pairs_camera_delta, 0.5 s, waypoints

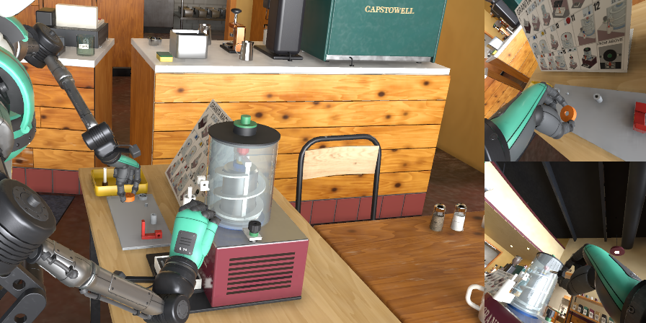R -81 103 1163, 25 -19 95, 12 -97 -23, 2, tips 15 36 124, 16 60 125, 7 45 62, -10 43 56, -22 42 51. L -317 92 1677, -6 94 34, -44 28 -85, 17, tips 15 -25 124, 15 -69 125, 7 -44 64, -9 -41 57, -21 -41 52. Base. Camera 790, 8 -93 -36

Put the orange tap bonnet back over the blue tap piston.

R: position x=+0 y=+0 z=+0 grip=-2 thumb thumb_x=+1 thumb_y=+12 thumb_z=-4 index index_x=+2 index_y=-13 index_z=-4 middle middle_x=+0 middle_y=+0 middle_z=+0 ring ring_x=+0 ring_y=+0 ring_z=+0 little little_x=+0 little_y=+0 little_z=+0 | L: position x=+42 y=-72 z=-91 rotation rx=+1.3 ry=-4.2 rz=-0.6 grip=-15 thumb thumb_x=+1 thumb_y=-14 thumb_z=-3 index index_x=+2 index_y=+14 index_z=-3 middle middle_x=+0 middle_y=-1 middle_z=-1 ring ring_x=-1 ring_y=-3 ring_z=-2 little little_x=+0 little_y=-1 little_z=+0 | base forward=+0 left=+0 turn_left=+0.0
